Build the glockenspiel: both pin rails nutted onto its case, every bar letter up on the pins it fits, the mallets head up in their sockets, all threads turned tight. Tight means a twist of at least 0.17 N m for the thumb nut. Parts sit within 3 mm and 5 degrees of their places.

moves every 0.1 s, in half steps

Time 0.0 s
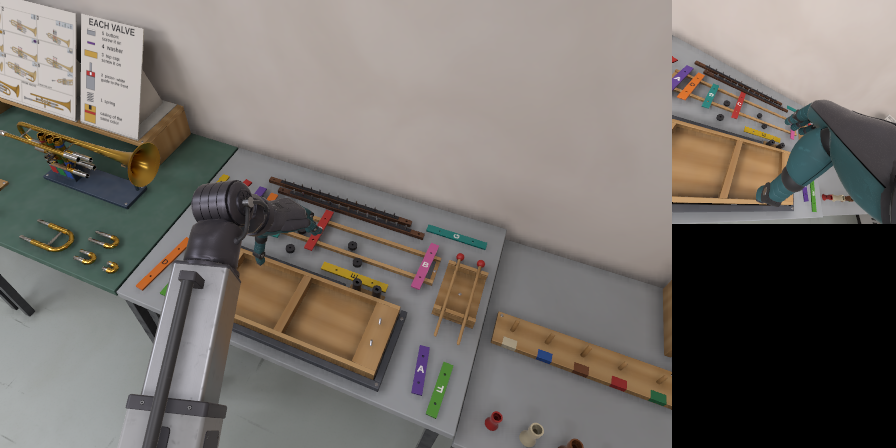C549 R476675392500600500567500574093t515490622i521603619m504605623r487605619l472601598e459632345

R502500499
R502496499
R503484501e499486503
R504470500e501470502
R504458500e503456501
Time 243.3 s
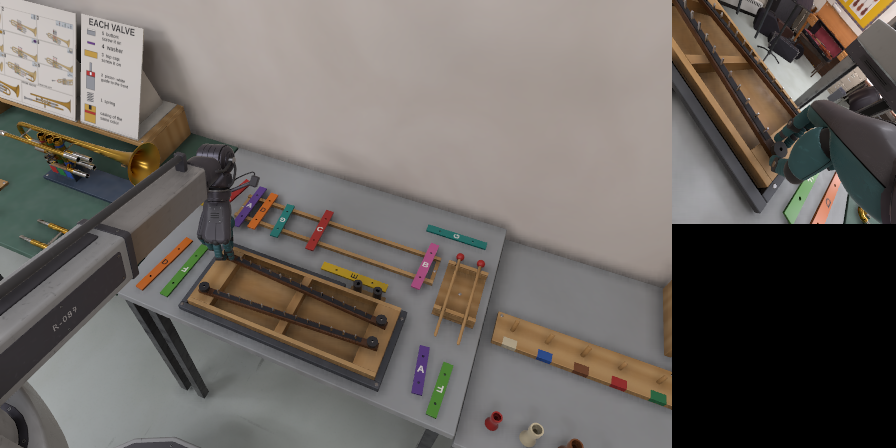C549 R435731428500600500498500400020t516529622i525564623m506565622r492528565l483531557e425676433

R501490502500424500500t500499499i500501500r500500499
R500490500500394500500t500497500i500503500m500504500r500500499l501500500
R499494498500380500500i500504500m500504500
R500498500502378499500m500502500r500500501l500500501
R500498500502378499500i499503499r500501507l500500506
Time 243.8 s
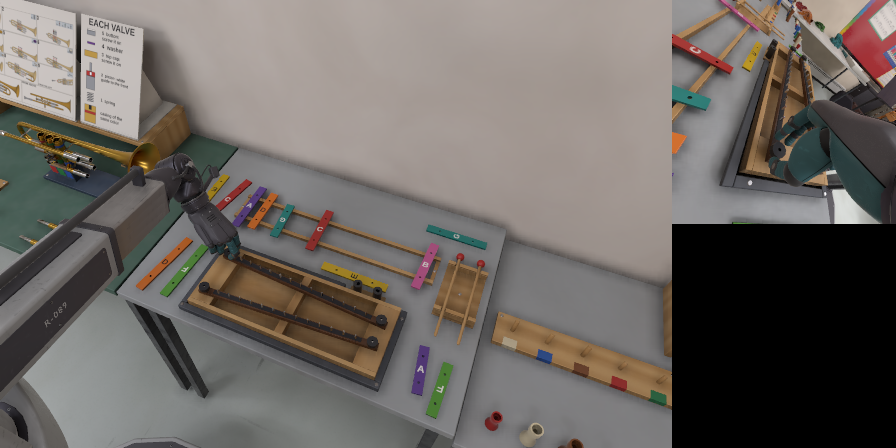C549 R435730429499600500583501444027t516527622i525568623m506569622r492529566l483531558e407674420

R500498500502378499500t499500500i499501500m500499501r500501506l500500505
R499498498502378499500l500501508
R501500497502380499500m500500501r499502507l500501507
R501500497502380499500l500501505
R501500497504384500500r500501503l500501504
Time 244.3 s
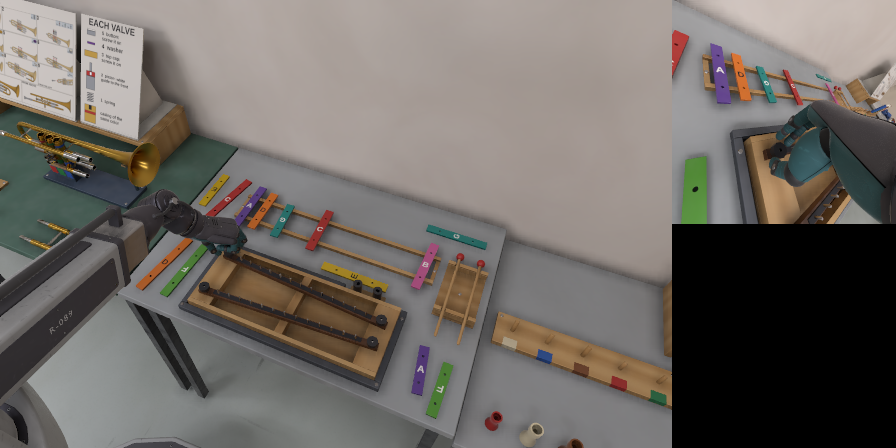C549 R434730428499600498588501547027t515527622i524569623m506569623r491531577l482532568e405672392

R501500497504394500500r500500501
R503498496503408501500r500500501l500501502
R504498498503414501500l500501502
R504498500504416503500
R504500500504418503500l500500501
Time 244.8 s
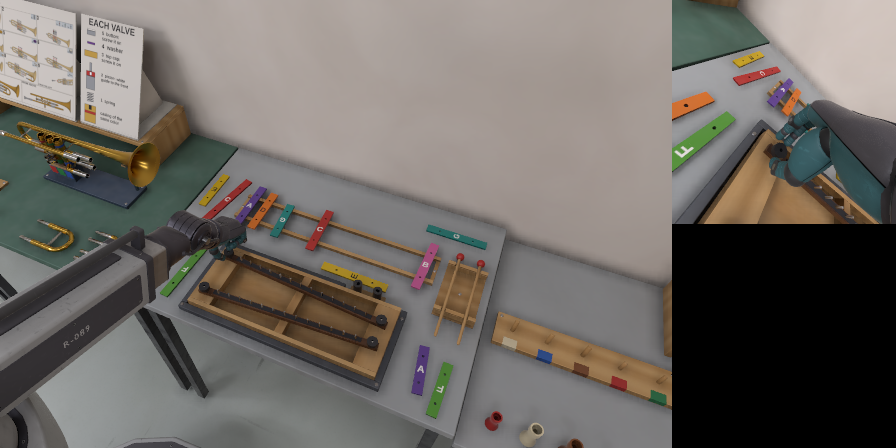C549 R434730428500600499525501597027t515527622i524569623m506569623r491531578l482533570e419672379

R504500500502410504500
R504500500501394502500
R504498500502384504500
R504498500502380504500
R504500500500378504500
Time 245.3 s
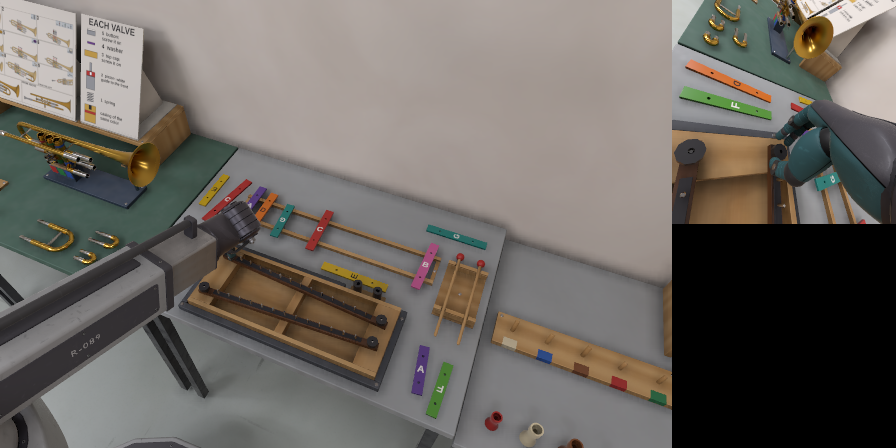C549 R434730428502600501434500575027t515527622i524569623m506569623r491531578l482532570e440673387

R505500502500378504500
R505500502497378504500
R505500502496378502500
R503504501498378501500
R503510501498380501500
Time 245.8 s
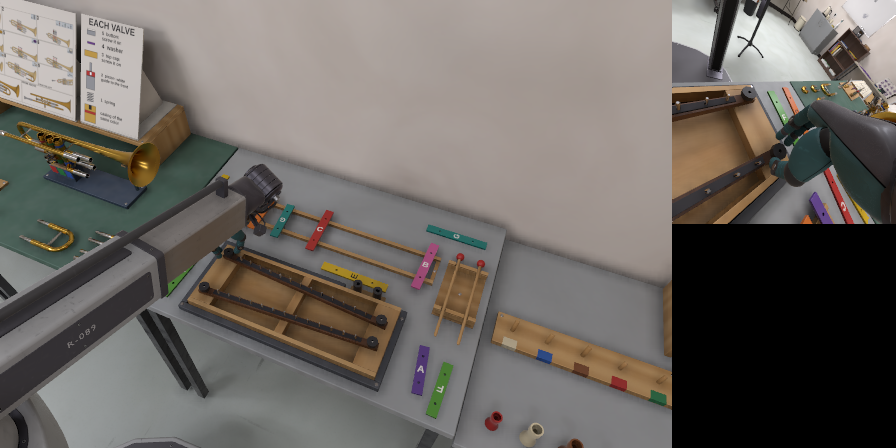C549 R435730428501600502401501485027t515527622i524569623m506569623r491531578l482532570e449674414

R503510501496406502500
R503504501496452502500
hold
hold
R503500501
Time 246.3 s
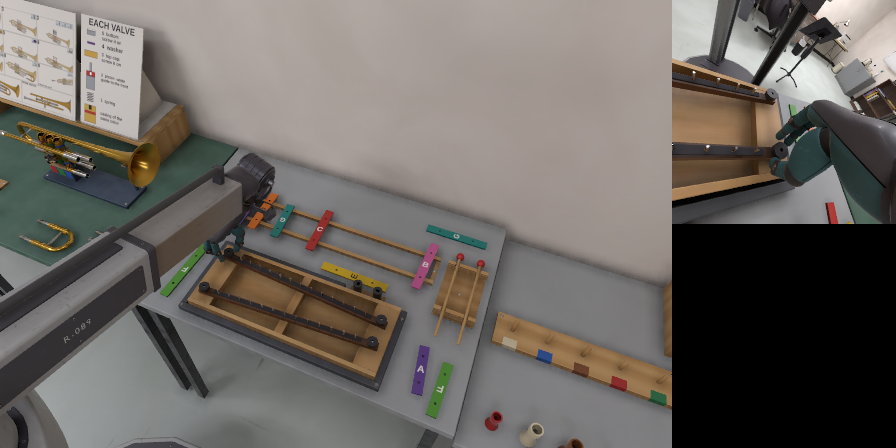C549 R435731428500600501416500445027t515527622i524569623m506569623r491531578l482532570e445676424

hold
hold
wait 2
R503500501t500503500i500494500m500496500
Rt500505500m500494500
hold
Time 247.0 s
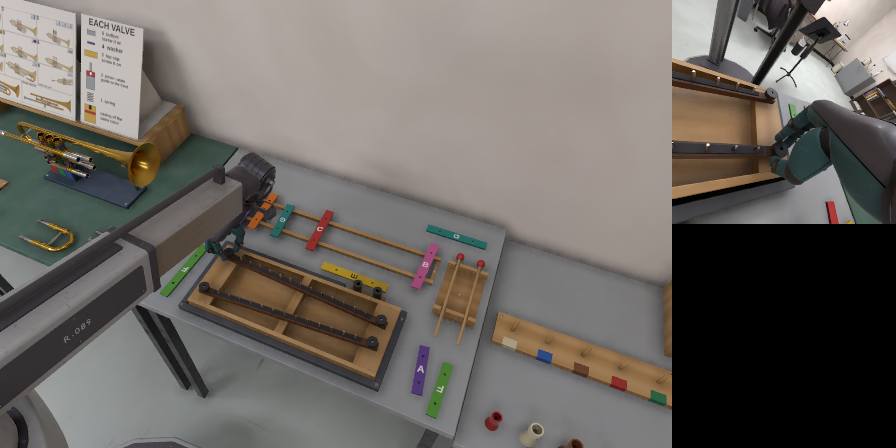C549 R435732428500600501416500446020t515529622i524565623m506564623r491531578l482532570e446676425

Rt500503499i500497499m500498499
R502500499t501510497i499493499m500496498r500499497l501500498
Rt502516494i498490498m500493497r500499496l502499496
R502500499500524500500t502518493i498489497m500492496r500499496
R501500497500568500500t502519493i498488497m500491496r500499496l501499496
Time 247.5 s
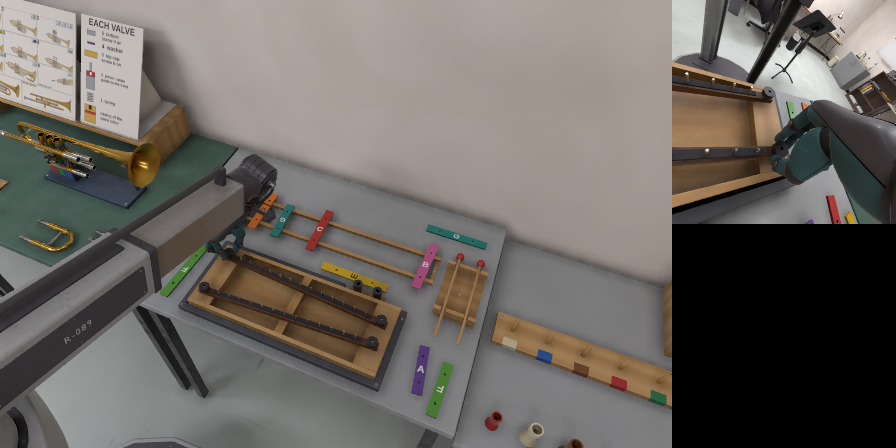C549 R435732428500600500410500456017t515531621i524563623m506563622r491530575l483531566e446676423

R501500497500602500500t502517494i498489497m500492497r500499496l501499496
R499498498501614502500t503518493r500499496l501499496
R499498498503614501500t504519493r500499496l501500496
R499498498502614499500t504519493r500499496l501500497
R499498498502616499500r500499496l501500497
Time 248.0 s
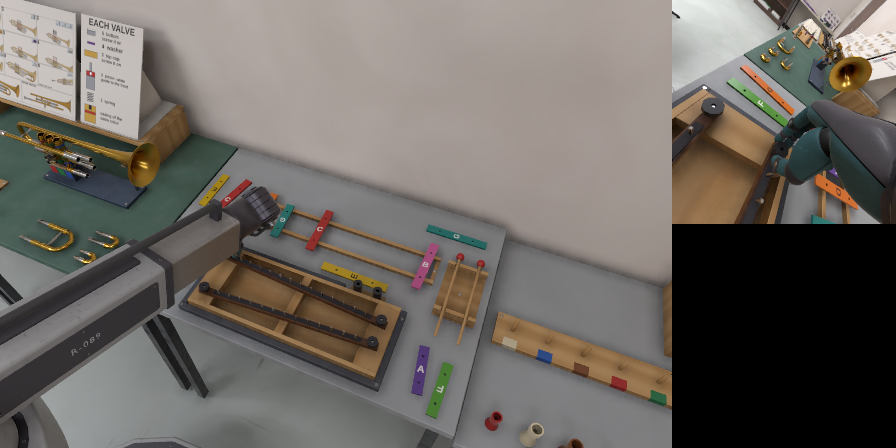C549 R435732428500600500415501553017t514530622i524562623m506562622r492529569l484530560e448675399

R499500498503618501500t504518494r500499496l500500498
R499498498504616498500i499491498r500500496l500500498
R497498499502616499500
R497498499502610499500t505517494m499493497r500500497l500501499
R497498499502596499500t505516495i498492498m499493498r500500497
